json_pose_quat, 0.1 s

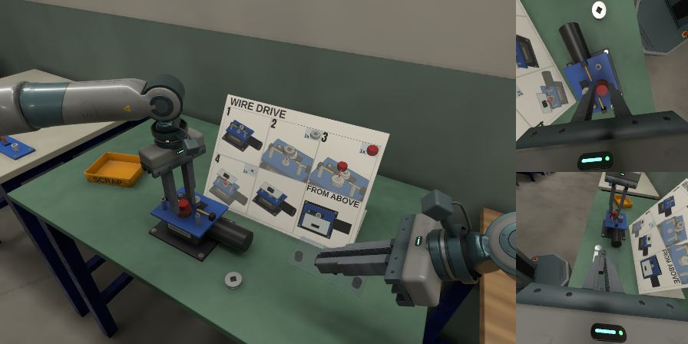R 482 -393 1027, 25 76 -60, 95 -32 -1, 13. L 636 -69 956, 0 0 -100, -86 51 0, 34. Base. Camera 142 -337 1445, 79 15 -60, 19 -98 2
{"right": {"position": [0.482, -0.393, 1.027], "rotation": [0.263, -0.728, -0.519, -0.362], "gripper": 0.013}, "left": {"position": [0.636, -0.069, 0.956], "rotation": [0.000, 0.493, -0.870, 0.001], "gripper": 0.034}, "base": [0.000, 0.000, 0.000]}

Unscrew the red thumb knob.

{"right": {"rotation": [0.262, -0.728, -0.519, -0.363], "gripper": 0.000}, "left": {"rotation": [0.001, 0.200, -0.980, 0.000]}}
